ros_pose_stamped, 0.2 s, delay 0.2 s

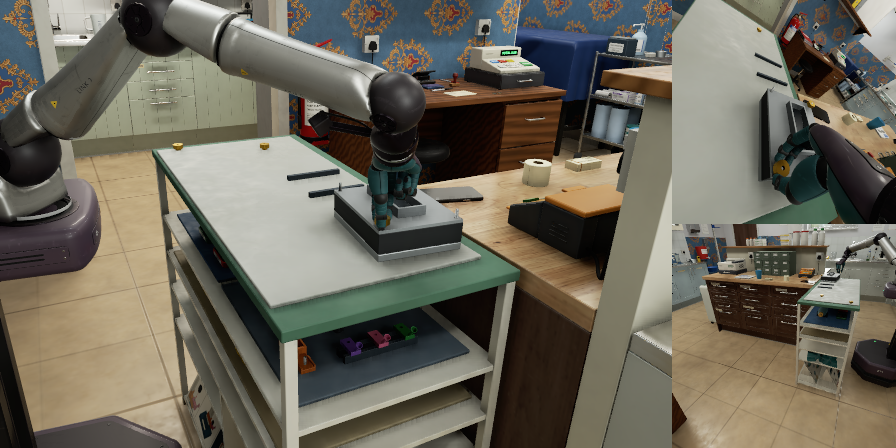R 593 -263 943, 0 0 -100, 46 89 0, 15, tips 14 31 124, 24 60 125, 6 63 124, -10 43 55, -22 42 51. Base. Camera 236 -1030 1294, 32 86 -40, 94 -34 2
pose: {position: {x: 0.5932, y: -0.2630, z: 0.9433}, orientation: {x: -0.239, y: -0.971, z: -0.002, w: 0.001}}
gripper: {position: 0.0153}
thumb: {thumb_x: 0.0142, thumb_y: 0.0311, thumb_z: 0.1238}
index: {index_x: 0.0241, index_y: 0.0603, index_z: 0.1250}
middle: {middle_x: 0.0061, middle_y: 0.0626, middle_z: 0.1245}
ring: {ring_x: -0.0100, ring_y: 0.0433, ring_z: 0.0554}
little: {little_x: -0.0217, little_y: 0.0418, little_z: 0.0508}
base: {forward: 0.0000, left: 0.0000, turn_left: 0.000}

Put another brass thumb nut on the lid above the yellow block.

pose: {position: {x: 0.5942, y: -0.2605, z: 0.9425}, orientation: {x: -0.655, y: -0.756, z: -0.001, w: -0.002}}
gripper: {position: 0.0004}
thumb: {thumb_x: 0.0176, thumb_y: 0.0595, thumb_z: 0.1123}
index: {index_x: 0.0206, index_y: 0.0457, index_z: 0.1199}
middle: {middle_x: 0.0056, middle_y: 0.0496, middle_z: 0.1186}
ring: {ring_x: -0.0100, ring_y: 0.0429, ring_z: 0.0555}
little: {little_x: -0.0211, little_y: 0.0412, little_z: 0.0511}
